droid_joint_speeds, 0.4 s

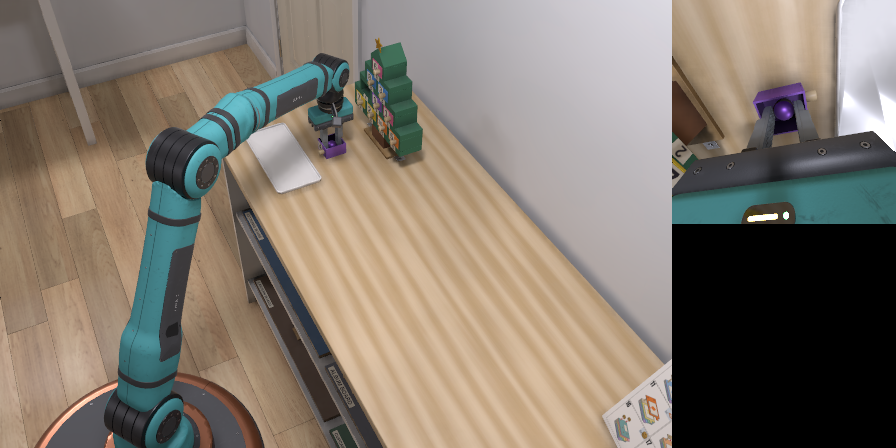R joints -17 24 83 0 73 -56, 847 242 28, 0 0 -100, -96 28 0, 28. Base. Camera -168 -968 1322, 45 54 -71, 75 -67 -3

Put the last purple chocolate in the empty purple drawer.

[0.00, 0.00, 0.01, 0.00, 0.00, 0.00, 0.61, 0.000, 0.000, 0.000]
